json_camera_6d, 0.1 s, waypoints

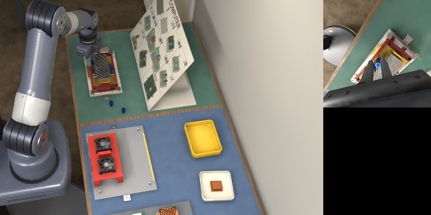R -283 -187 1854, -5 60 80, 40 -72 56, 20. Base. Camera 2269, 6 -59 -80
{"arm": {"position": [-0.283, -0.187, 1.854], "rotation": [-0.915, -0.352, 0.199, 0.401, -0.722, 0.564], "gripper": 0.020}, "base": [0.000, 0.000, 0.000]}

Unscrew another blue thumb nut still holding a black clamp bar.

{"arm": {"position": [-0.279, -0.189, 1.855], "rotation": [-0.228, -0.787, 0.574, 0.972, -0.150, 0.181], "gripper": 0.020}, "base": [0.000, 0.000, -0.001]}
